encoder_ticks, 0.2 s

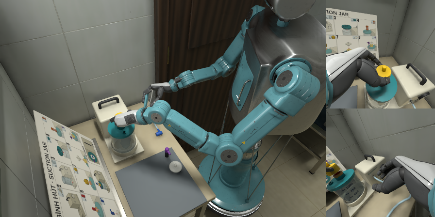R joints 20 10 -40 99 -18 -45 108, 542 -3 920, 47 73 -50, 84 -54 0, 30, tips 15 24 124, 21 70 125, 4 70 126. L joints 33 15 -16 94 16 -58 70, 639 169 987, 41 -62 -67, -83 -55 0, 26, tips 15 -17 124, 16 -72 125, 6 -45 63. Torso joints 355. Base. Camera 419 806 1687, 4 -71 -70, -100 -7 1
2271,2161,1590,3172,1846,1539,3280,30,15,24,124,21,70,125,4,70,126,2425,2223,1862,3112,2226,1383,2840,26,15,-17,124,16,-72,125,6,-45,63,355,0,0,2048

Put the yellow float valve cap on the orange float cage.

2271,2162,1590,3172,1846,1540,3280,31,15,25,124,21,70,125,4,70,126,2425,2217,1859,3105,2220,1390,2841,10,18,-49,115,20,-40,114,6,-45,63,355,0,0,2048
